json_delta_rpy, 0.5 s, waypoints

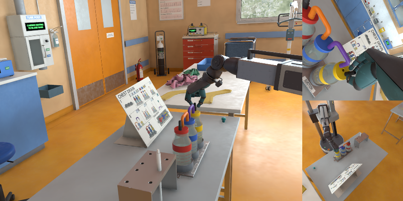R 760 -143 970, 11 -22 -97, 89 45 0, 13, tips 16 35 121, 21 63 122, 4 63 121, -8 32 79, -18 32 70. Base. Camera 228 927 1374, 57 -77 -30, -82 -58 -6

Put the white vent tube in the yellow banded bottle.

{"arm": {"position": {"x": 0.6, "y": 9.0, "z": 36.6}, "rotation": {"roll": -0.3, "pitch": 0.3, "yaw": 0.0}, "grip": 0.40, "thumb": {"thumb_x": -1.0, "thumb_y": -13.0, "thumb_z": 0.0}, "index": {"index_x": 2.7, "index_y": 12.0, "index_z": 1.0}, "middle": {"middle_x": 2.0, "middle_y": 11.0, "middle_z": 1.0}, "ring": {"ring_x": 0.0, "ring_y": -0.2, "ring_z": -0.4}, "little": {"little_x": 0.3, "little_y": -0.3, "little_z": -0.7}}, "base": {"forward": -0.3, "left": 0.1, "turn_left": 0.0}}
